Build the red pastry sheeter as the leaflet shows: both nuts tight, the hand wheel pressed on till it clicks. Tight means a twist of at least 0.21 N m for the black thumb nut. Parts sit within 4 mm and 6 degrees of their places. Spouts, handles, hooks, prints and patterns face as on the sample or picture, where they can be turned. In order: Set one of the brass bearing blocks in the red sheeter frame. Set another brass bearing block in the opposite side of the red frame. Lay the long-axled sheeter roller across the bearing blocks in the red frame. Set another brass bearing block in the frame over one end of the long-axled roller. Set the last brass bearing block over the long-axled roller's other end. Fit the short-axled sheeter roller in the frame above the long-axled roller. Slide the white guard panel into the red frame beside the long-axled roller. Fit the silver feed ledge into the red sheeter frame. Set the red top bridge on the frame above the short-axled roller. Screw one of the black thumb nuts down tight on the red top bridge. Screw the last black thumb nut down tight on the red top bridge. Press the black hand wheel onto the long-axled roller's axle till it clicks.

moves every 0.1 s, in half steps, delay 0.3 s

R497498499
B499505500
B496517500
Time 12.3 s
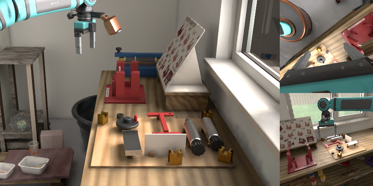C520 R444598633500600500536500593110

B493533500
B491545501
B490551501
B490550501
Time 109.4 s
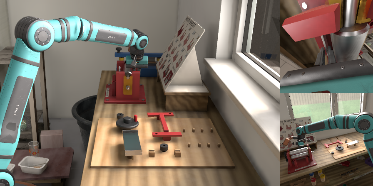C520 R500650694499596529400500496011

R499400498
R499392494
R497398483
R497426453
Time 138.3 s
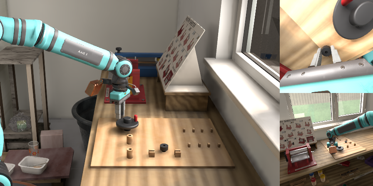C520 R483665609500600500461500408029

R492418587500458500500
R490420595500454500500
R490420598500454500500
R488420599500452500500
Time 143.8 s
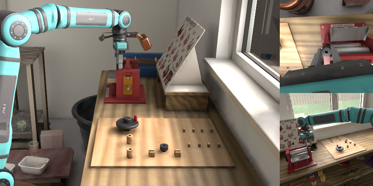C520 R479627669500600500508500600029

R498498501502642499500
R498498501502642499500
R498498501502640499500
R498498501500640500500
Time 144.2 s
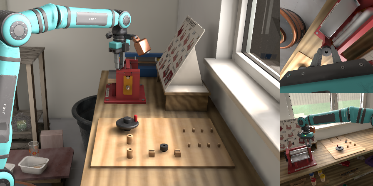C520 R479627669500600500572500569029

R500498500500640500500
R500498500500634500500
R499498498500594500500
R497498499500550500500
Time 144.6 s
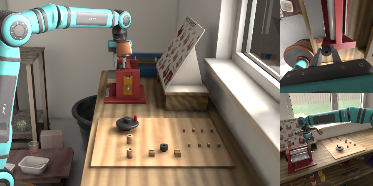C520 R479627669500600500600500494029

hold
hold
hold
hold
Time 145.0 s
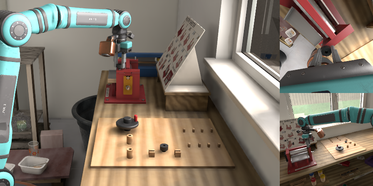C520 R479627669500600500589500454029

R497498499499454498510
R497498499499410498500
R497498499500374500500
R499496498500364500500
R499496498500360500500
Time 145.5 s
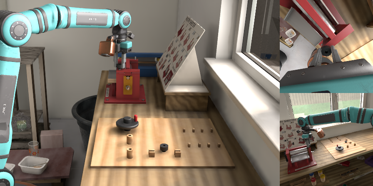C520 R479627669500600500596500473039

R497496499502360499500
R497496499502360499500
R496496498502360499500
R498496497501360497500
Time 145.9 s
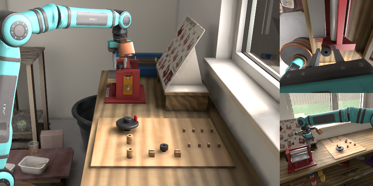C520 R479627669499600500586501551039

R496496498501360497500
R497496499501360497500
R497496499500362500500
R499496498500362500500
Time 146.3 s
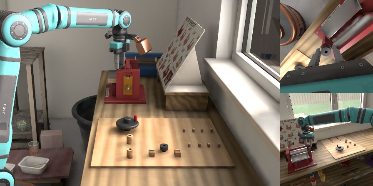C520 R479627669500600500520500598039

R499496498500360500500
R497496499500360500500
R496496498500360500500
R496496498500360500500
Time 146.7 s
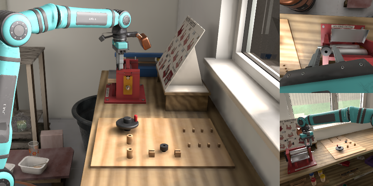C520 R479627669500600500442500582039

R498498497500360500500
R497496499500360500500
R497496499500362500500
R497496499500362500500
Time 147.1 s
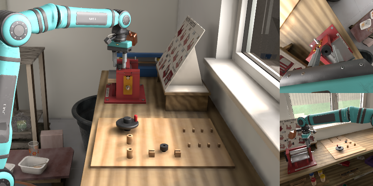C520 R479627669500600500403500523039

R499498498500360500500
R499498498498360501500
R497498499498360501500
R497496499498360501500
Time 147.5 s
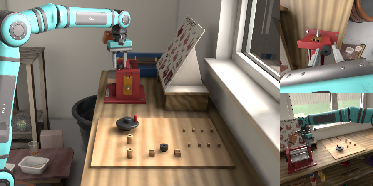C520 R479626669501600500423501436039

R497496499500360500500
R497496499500362500500
R497498499500368500500
R497498499500406500500
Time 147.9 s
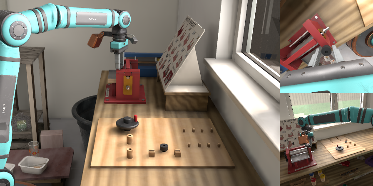C520 R479626669500600500484500401039

hold
R497496499499484498500
hold
hold
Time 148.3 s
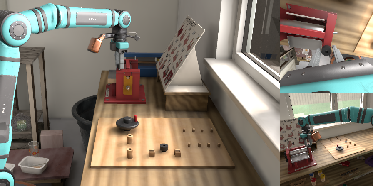C520 R479627669500600501552501415039

hold
R498498497500546500461
R498498497500592500500
R499498498500628500500
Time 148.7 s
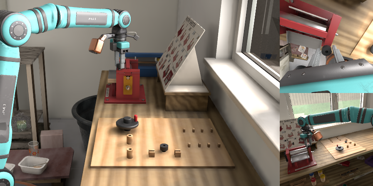C520 R479626669500600500554500416039

R497498499501638502500
R497498499501640502500
R497498499503640501500
R497498499502640499500
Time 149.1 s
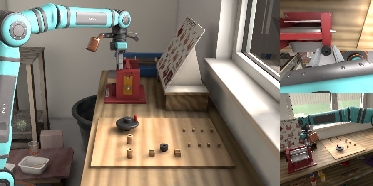C520 R479627669500600499495499400030

R497498499502640499500
R497498499502640499500
R497498499502640499500
R497498499502640499500
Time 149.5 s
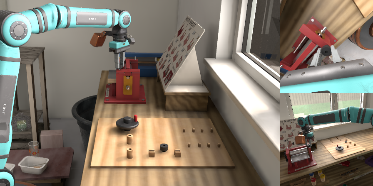C520 R479627669500600499430500429030

R497498499502640499500
R497498499502640499500
R497498499502640499500
R497498499501642497500
